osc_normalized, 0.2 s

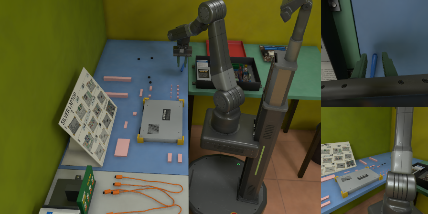R 365 -351 63, 0 0 -100, 98 19 0, 30. Base. Camera 95 1314 1151, 18 -74 -65, -97 -24 0

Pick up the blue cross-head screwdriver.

[0.017, -0.124, -0.077, -0.003, 0.000, -0.234, 0.45, 0.000, 0.000, 0.000]
